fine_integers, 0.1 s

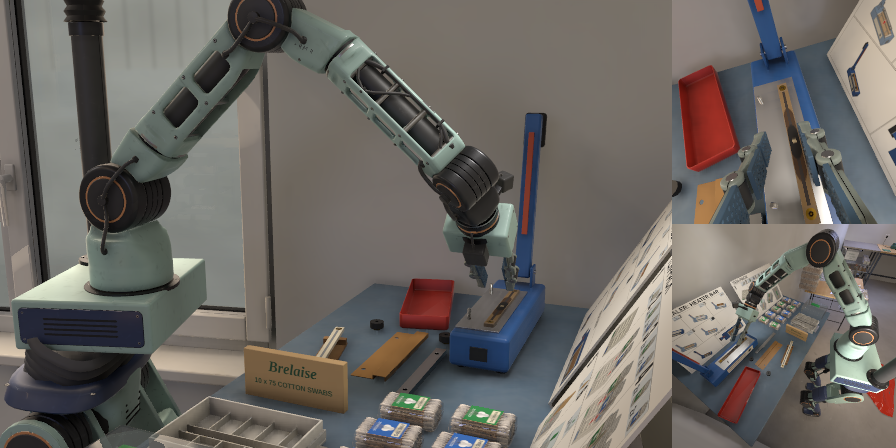R 614 99 129, 22 70 -68, 95 -30 -1, 34. Base. Camera 512 -1081 463, -13 97 -20, 99 13 -1
61358,9938,12938,-20281,-14837,-8750,3410,0,0,0

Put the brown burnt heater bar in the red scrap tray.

62115,10133,12867,-20323,-14802,-8894,3411,-13,-21,1
